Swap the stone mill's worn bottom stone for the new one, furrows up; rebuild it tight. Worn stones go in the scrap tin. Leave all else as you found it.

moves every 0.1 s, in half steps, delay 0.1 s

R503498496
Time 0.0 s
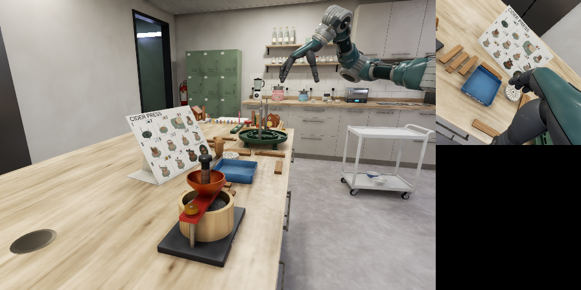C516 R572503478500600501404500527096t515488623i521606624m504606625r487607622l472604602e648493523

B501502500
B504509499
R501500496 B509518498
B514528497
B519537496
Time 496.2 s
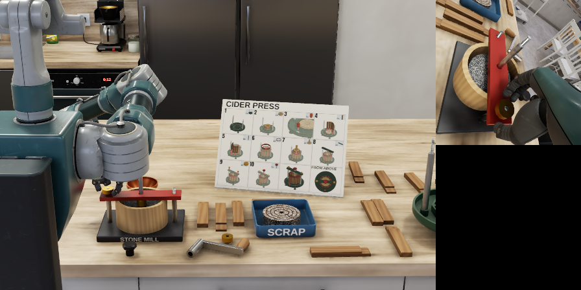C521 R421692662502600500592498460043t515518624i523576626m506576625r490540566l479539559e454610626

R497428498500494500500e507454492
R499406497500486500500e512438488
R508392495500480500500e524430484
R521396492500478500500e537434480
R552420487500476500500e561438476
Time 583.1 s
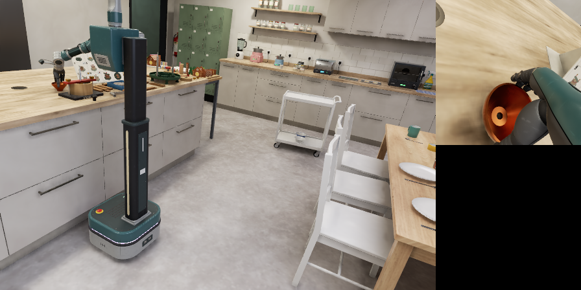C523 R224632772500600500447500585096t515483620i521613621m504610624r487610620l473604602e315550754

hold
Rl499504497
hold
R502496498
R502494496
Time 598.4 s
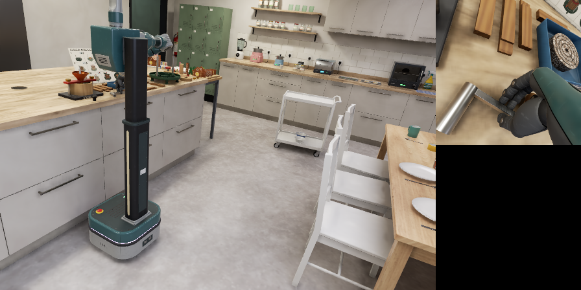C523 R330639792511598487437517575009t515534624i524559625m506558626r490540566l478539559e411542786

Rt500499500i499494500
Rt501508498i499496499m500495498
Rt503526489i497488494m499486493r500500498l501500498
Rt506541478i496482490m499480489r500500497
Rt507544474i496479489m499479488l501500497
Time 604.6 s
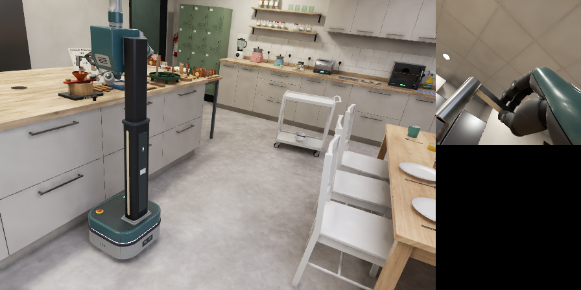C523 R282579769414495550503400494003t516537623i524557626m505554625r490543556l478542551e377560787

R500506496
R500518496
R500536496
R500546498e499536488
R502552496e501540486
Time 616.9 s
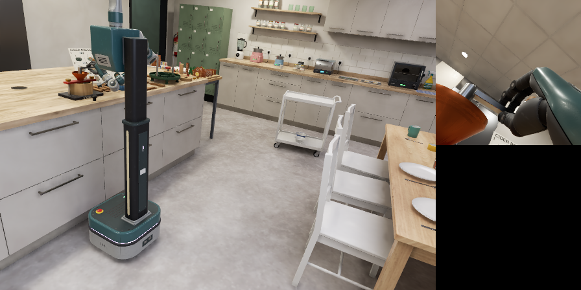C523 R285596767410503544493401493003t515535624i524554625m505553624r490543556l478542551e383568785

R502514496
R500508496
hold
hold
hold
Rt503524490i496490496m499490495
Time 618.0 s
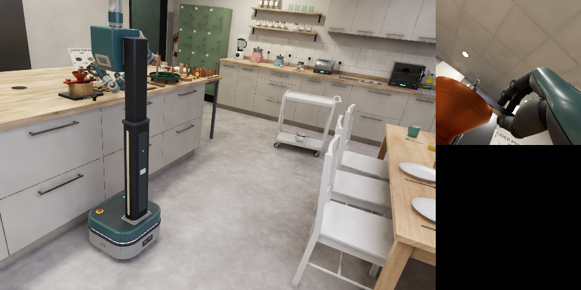C523 R285598767410504544493401493009t515531625i526556625m506554624r490543556l478542551e382569785

Rt501495499i500508500m500509500r500498504l501498502
Rt501494500i499509501m500511501r500499503l500499503
Ri498508500r500498507l501498505
Rt500499500i498504500l500499503
Ri499502500r500500504l500500502
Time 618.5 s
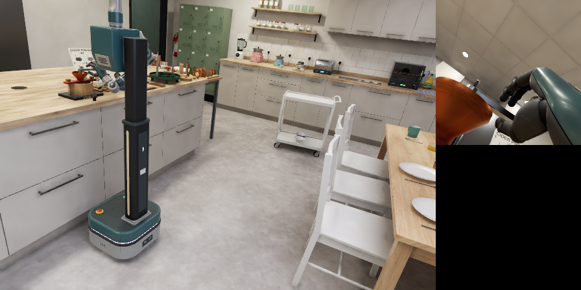C523 R285598767410503544493401493026t516525624i524566625m506566625r490541561l478540555e382569785

Rt499501500r500500502l500500502
Rr500500502
hold
Rr500500502l501500502
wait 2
R521498489t500495500i500506500m500507500r500499500l500499501
R539498478t500489500i500512500m500512500
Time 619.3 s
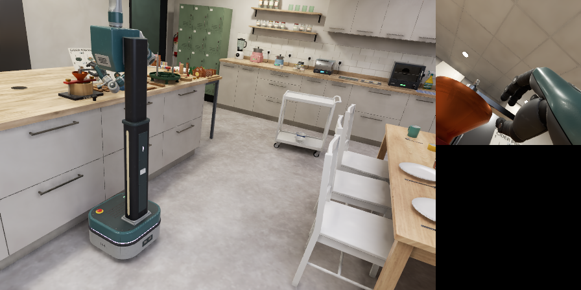C523 R285598767410503544493401493027t515526624i524567625m506567625r490541566l479540559e382569785

R556498469496500494500m500511500
R558500463491498484500
R548514456482496465500e548468508
R532530449472492447500
R516538449467490434500
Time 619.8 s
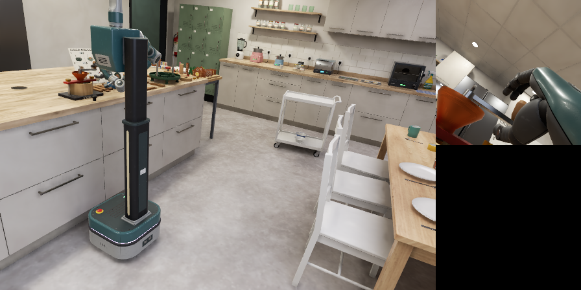C523 R297601759412523541476403501049t515515624i524579625m506579625r490540566l478539560e391566786

R510538450467490430500
R508538454469488428500
R506538456471486429500e516452509
R506538456475486429500
R506538456477486429500
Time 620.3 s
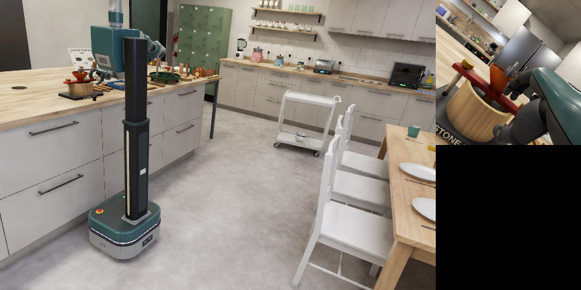C523 R301613747441578520424438519049t515515624i524579625m506579625r490540566l478539560e399556787

R506542454479486429500
R506546452479486429500e431472511
R508544454485488439500e422474508
R508536462490492453500e430480505
R509524474493496472500
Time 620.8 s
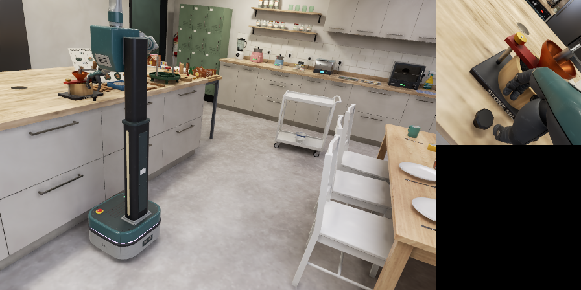C523 R303625736491600502401491514049t515515624i524579625m506579625r490540566l478539560e385549790

hold
hold
hold
hold
hold
R498500498
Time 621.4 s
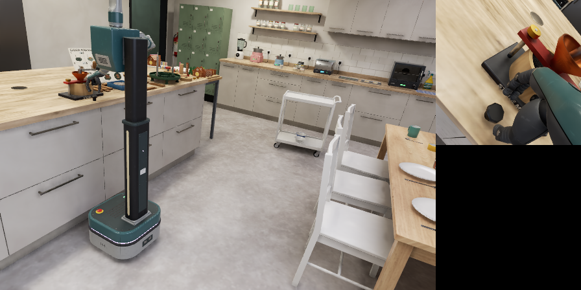C523 R305627734500600500401500513049t515515624i524579625m506579625r490540566l478539560e379548790

R498502498
hold
hold
hold
R500512498
R498526500
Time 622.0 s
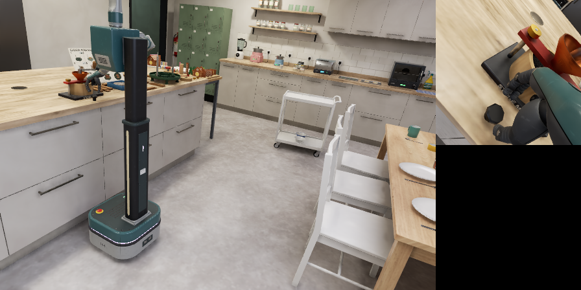C523 R304627734500600500401500514049t515515624i524579625m506579625r490540566l478539560e379548790

R498534500
R498534498
R500528496
R500522496
R500512498
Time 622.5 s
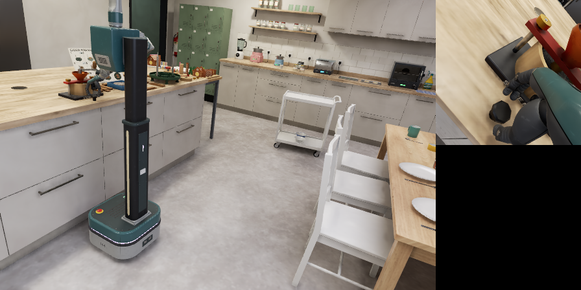C523 R304635734500600500401500513049t515515624i524579625m506579625r490540566l478539560e377552789

hold
hold
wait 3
R502496498
hold
hold
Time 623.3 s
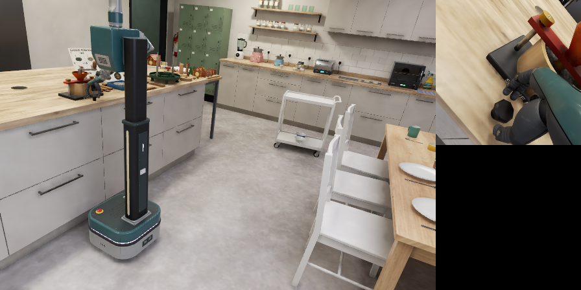C523 R304636734500600500401500513049t515515624i524579625m506579625r490540566l478539560e377553789

hold
Rt500503500i500497500m500497500
Rt500509500i500492500m500492500
Rt500512500i500488500m500488500
Rt500502500i500499500m500499500
Rt501509498i499496499m500496498r500501498l501501498
Rt502518495i499492498m500493497r500500497
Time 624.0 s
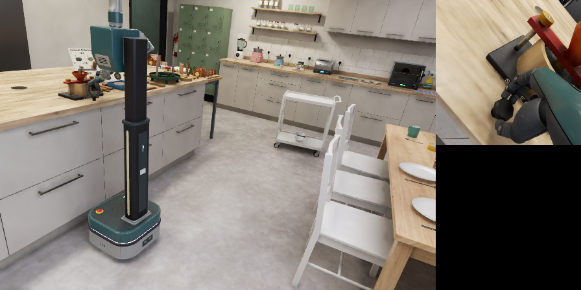C523 R304636734500600500401500513034t515522625i524571626m506571626r490540566l478539560e377553789

Rt502526493i499486497m499487496l501500497
Rt502523494r500500497l501500497
Ri498487497r500500497
Rt502523493i498487497r500500497l500500498
Rr500500497l500500498
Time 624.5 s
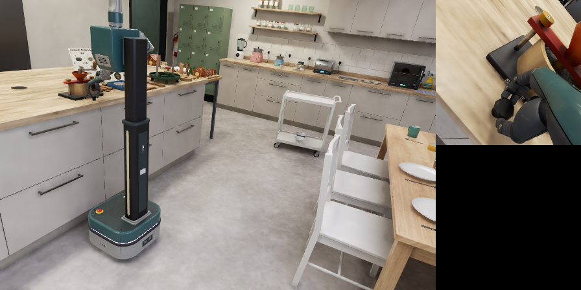C523 R304636734500600500401500513030t515525624i524571625m506570625r490540562l479539556e377553789

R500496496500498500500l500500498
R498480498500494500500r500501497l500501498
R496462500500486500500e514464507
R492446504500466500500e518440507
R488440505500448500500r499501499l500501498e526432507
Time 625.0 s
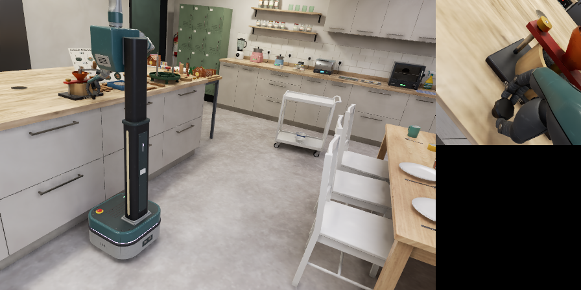C523 R303632734500600500400500509030t515525624i524571625m506570625r490541558l479540553e378550790

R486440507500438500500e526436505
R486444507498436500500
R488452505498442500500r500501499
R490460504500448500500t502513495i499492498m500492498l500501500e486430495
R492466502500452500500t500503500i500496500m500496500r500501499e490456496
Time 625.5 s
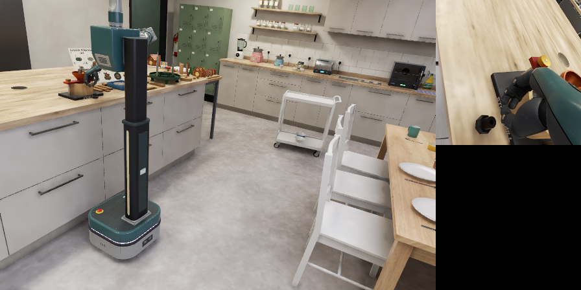C523 R300618737500600500408500461000t516546618i523559623m505560621r490542557l478541551e381532790

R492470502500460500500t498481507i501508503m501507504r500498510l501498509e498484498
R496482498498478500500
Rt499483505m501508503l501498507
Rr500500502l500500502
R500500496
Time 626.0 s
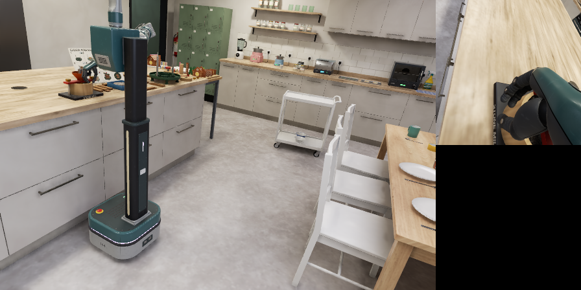C523 R298612738500600500421500438020t515530624i523565625m506565625r490540566l479539559e380527790

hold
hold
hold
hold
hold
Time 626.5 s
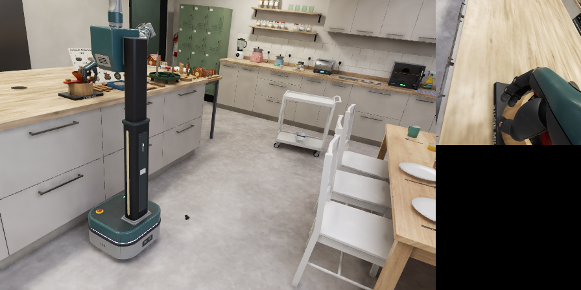C523 R298612738500600500421500438023t515528624i523566625m507566625r490540566l479539560e380527790

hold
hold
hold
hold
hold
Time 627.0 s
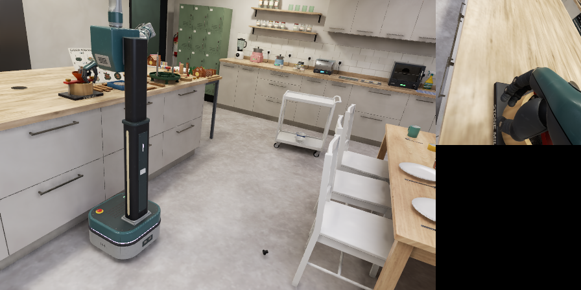C523 R298612738500600500421500438023t515528624i523566625m507566625r490540566l479539560e380527790

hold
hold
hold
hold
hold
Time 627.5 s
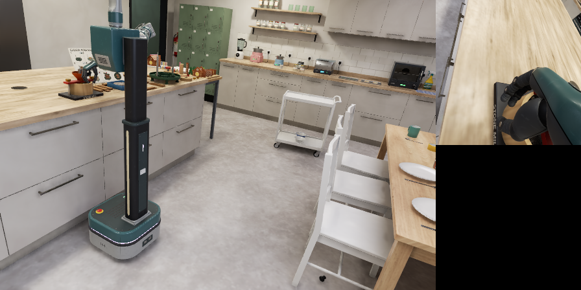C523 R298612738500600500421500438023t515528624i523566625m507566625r490540566l479539560e380527790

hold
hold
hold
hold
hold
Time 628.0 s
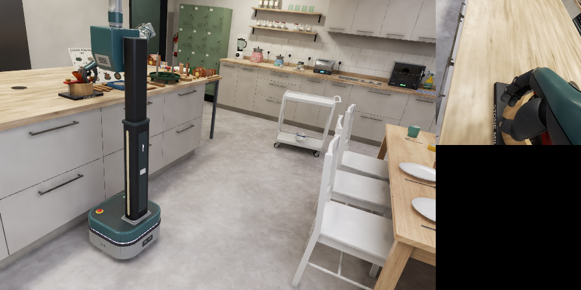C523 R298612738500600500421500438023t515528624i523566625m507566625r490540566l479539560e380527790

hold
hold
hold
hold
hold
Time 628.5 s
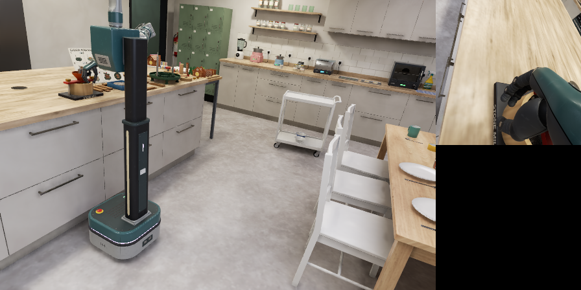C523 R298612738500600500421500438023t515528624i523566625m507566625r490540566l479539560e380527790

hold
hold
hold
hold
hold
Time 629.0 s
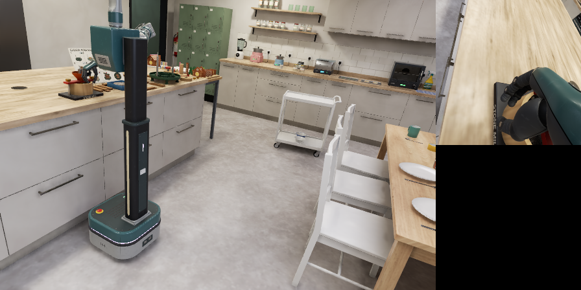C523 R298612738500600500421500438023t515528624i523566625m507566625r490540566l479539560e380527790

hold
R502480500500508500500t500497500i500503500m500503500e520506501
R502460506500518500500t500491500i500508500m500509500e538510502
R503434516502536500500t500487500i500513500m500513500e556512501
R505418520502552500500e562502499
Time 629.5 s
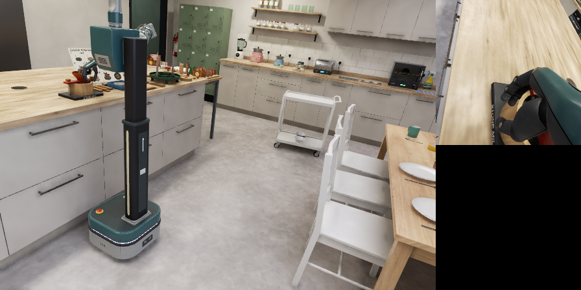C523 R298609739500600499418500443029t515525624i523569625m507569625r490540566l479539560e383528790

R503410522502562500500
R501412520502564500500
R499416520502564498500
R499418522502564498500
R501418522502566498500
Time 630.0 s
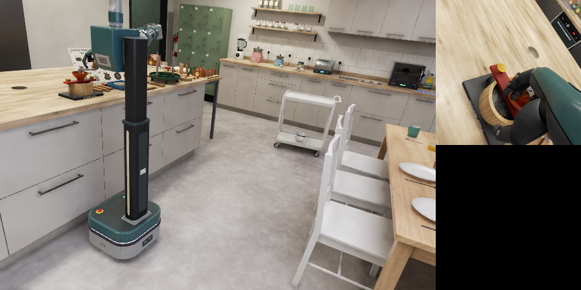C523 R299587745500600500401500490049t515515624i523579625m507579625r490540566l479539560e394526789

R503414522502566500500e492460492
R503412520500562500500e488452489
R503412520500556498500
R501428516500542498500
R502450510502526498500
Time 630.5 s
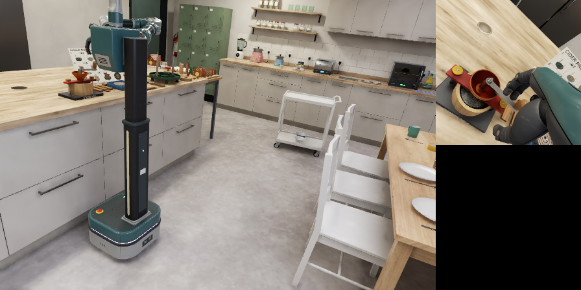C523 R299565751500600500410500543050t515514624i523579625m507579625r490540566l479539560e391516787

R502476504
hold
R500500498500500500500
hold
R500500496
B499501503
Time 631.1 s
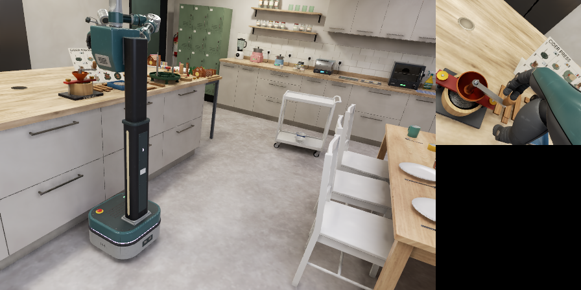C523 R299559753500600500416500554050t515514624i523579625m507579625r490540566l479539560e390512786

B496502510
B493503518
B489504525
B486505532
B484506539
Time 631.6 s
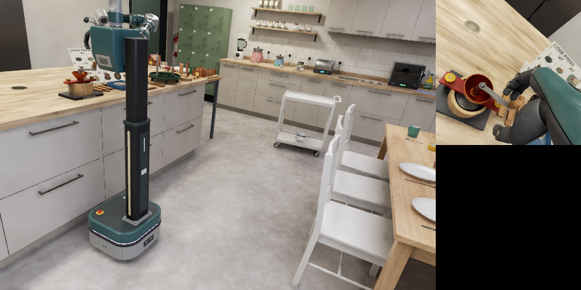C523 R297559748500600500413500550050t515514624i523579625m507579625r490540566l479539560e386512785

B481507546
B479508552
B476509558
B474509563
B471510568
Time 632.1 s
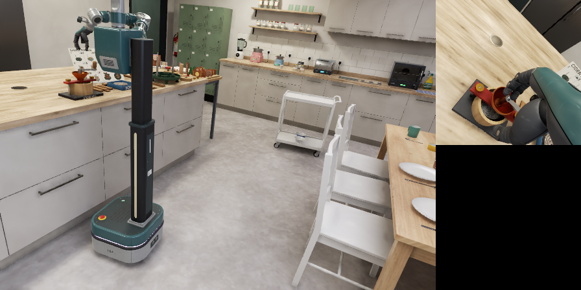C523 R291559726500600500406500535050t515514624i523579625m507579625r490540566l479539560e373512777

B469510573
B468511577
B466511581
B465512584
B464512587
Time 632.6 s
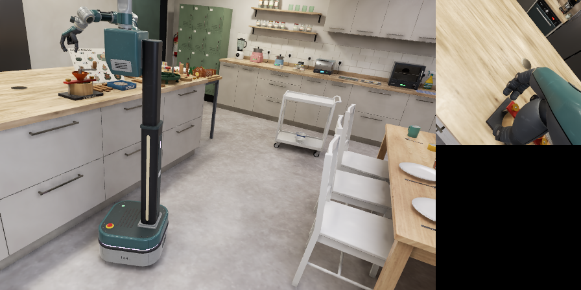C523 R290559690500600500400500509050t515514624i523579625m507579625r490540566l479539560e355512760

B463512589
B462512590
B462513590
B462513590
B462512590
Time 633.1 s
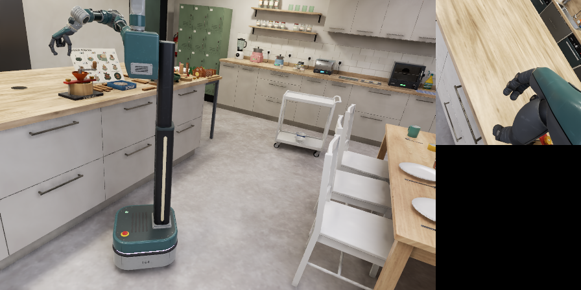C523 R302559644500600500403500475050t515514624i523579625m507579625r490540566l479539560e339512730

B463512590
B464512588
B465512585
B465511581
B467511578
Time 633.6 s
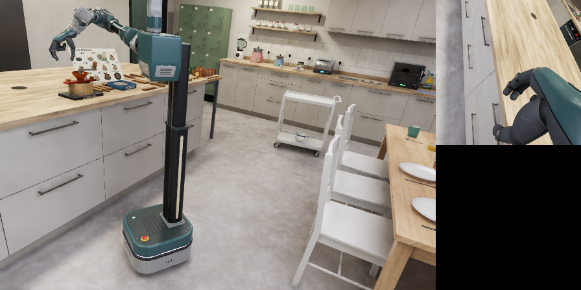C523 R322559611500600500414500449050t515514624i523579625m507579625r490540566l479539560e334512707

B469511574
B471510570
B473509565
B476508559
B478508553
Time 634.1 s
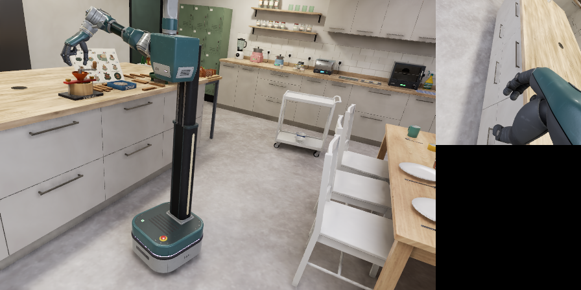C523 R349559587500600500430500429050t515514624i523579625m507579625r490540566l479539560e336512683

B481507547
B483507541
B486506533
B489505526
B493503519
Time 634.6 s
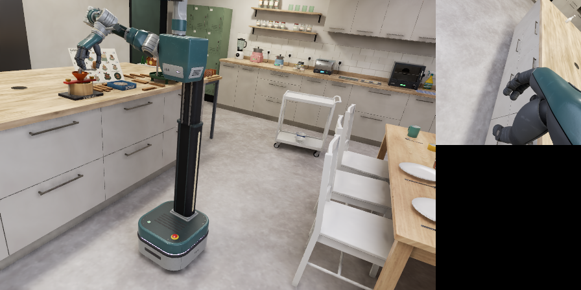C523 R368559576500600500442500418050t515514624i523579625m507579625r490540566l479539560e340512669

B496501512
B498501505
B500502505
B502504509
B503507518
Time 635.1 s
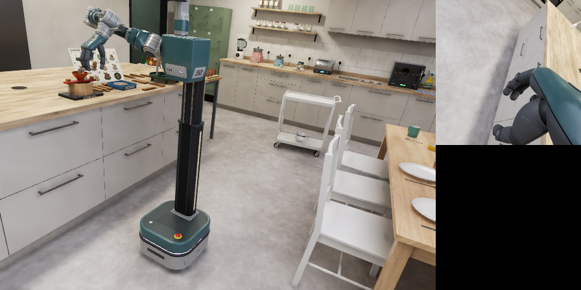C523 R373559574500600500446500416050t515514624i523579625m507579625r490540566l479539560e341512665

B504510525
B505513532
B506516538
B507518545
B508521552
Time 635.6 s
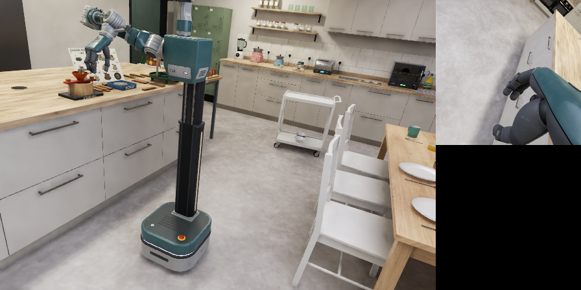C523 R384559561500600500454500411050t515514624i523579625m507579625r490540566l479539560e344512649

B509523557
B510525562
B510527567
B510529573
B511531577
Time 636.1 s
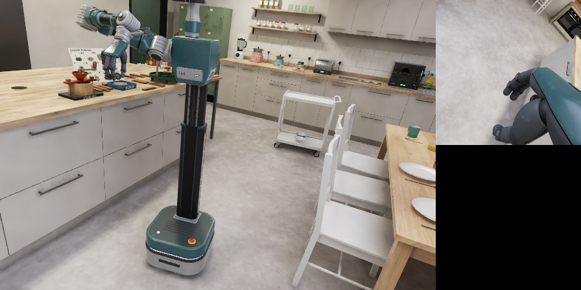C523 R413559537500600500473500404050t515514624i523579625m507579625r490540566l479539560e356512615

B512533580
B512534583
B512535586
B512536588
B513537589
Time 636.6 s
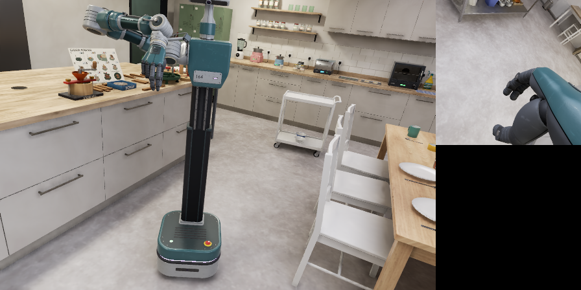C523 R460559514500600500501500400050t515514624i523579625m507579625r490540566l479539560e383512573

B513537590
B513537591
B512537591
B512537590
B512536589
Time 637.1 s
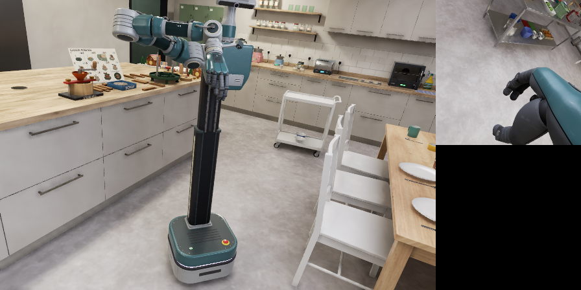C523 R517559506500600500532500405050t515514624i523579625m507579625r490540566l479539560e426512537

B513535587
B512534584
B512533581
B511531578
B511530574
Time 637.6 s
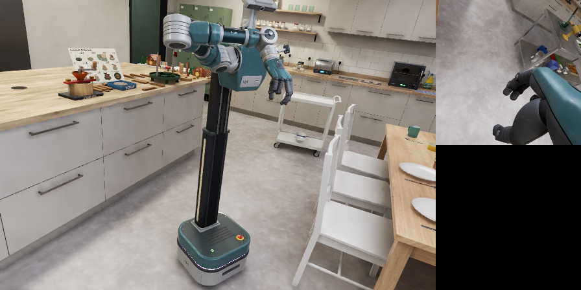C523 R572559515500600500559500419050t515514624i523579625m507579625r490540566l479539560e475512517

B510528569
B510526564
R500498504 B509523559
B508521553
B507519547
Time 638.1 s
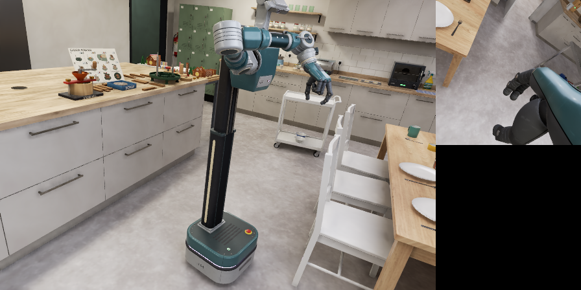C523 R611559534500600500577500436050t515514624i523579625m507579625r490540566l479539560e517512512

B507517540
B506514534
B505511527
B503507520
B502505513
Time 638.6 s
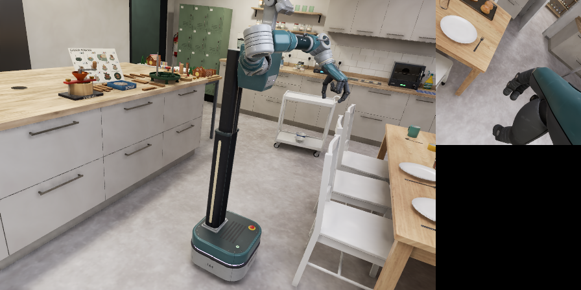C523 R632559548500600500585500447050t515514624i523579625m507579625r490540566l479539560e541512514

hold
hold
hold
hold
hold
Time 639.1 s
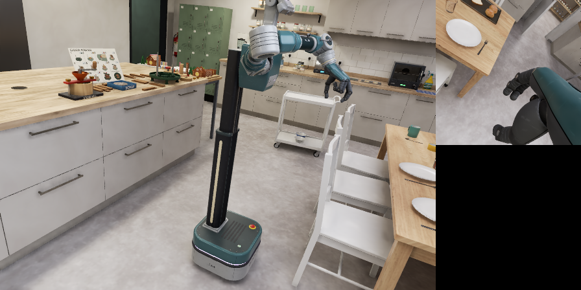C523 R634559551500600500586500449050t515514624i523579625m507579625r490540566l479539560e545512515

hold
B501499501
B503495505
B506489511
B509481518
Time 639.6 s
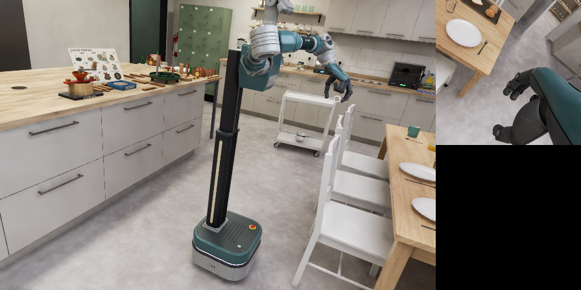C523 R635559551500600500586500449050t515514624i523579625m507579625r490540566l479539560e546512514

B513475524
B516469530
B520464534
B522459539
B525456543
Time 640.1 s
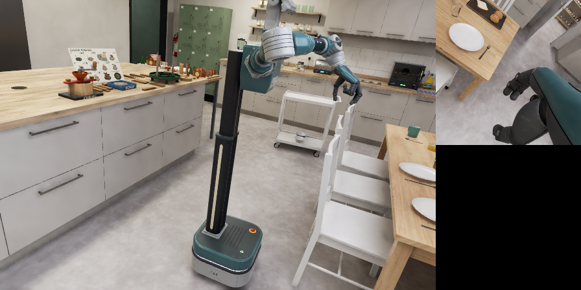C523 R643559543500600500590500457050t515514624i523579625m507579625r490540566l479539560e557513499

B526453546
B527451548
B528449550
B529449551
B529449550
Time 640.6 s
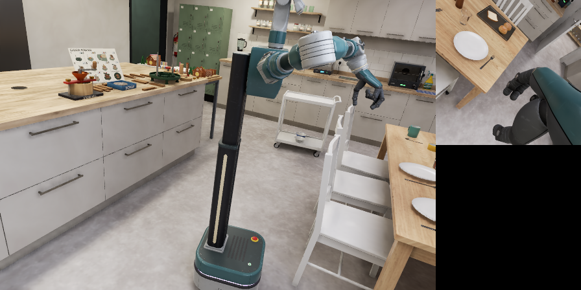C523 R659559532500600500596500472050t515514624i523579625m507579625r490540566l479539560e582512474

B528450549
B527452547
B525455544
B523459541
B520463537
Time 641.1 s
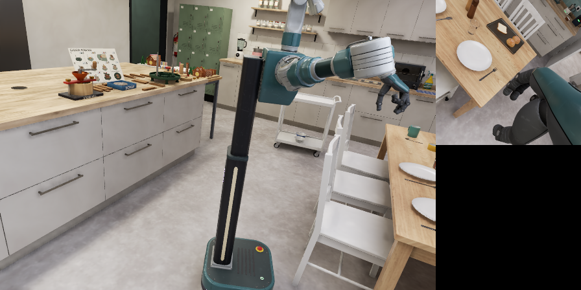C523 R678559522500600500599500489050t515514624i523579625m507579625r490540566l479539560e612512453

B517467532
B514473526
B511479520
B508486514
B504492507
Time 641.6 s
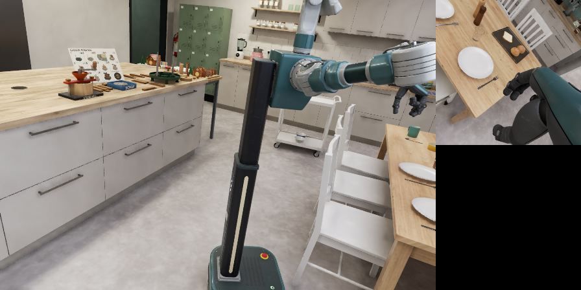C523 R691559519500600500600500500050t515514624i523579625m507579625r490540566l479539560e632512443

hold
hold
hold
hold
hold
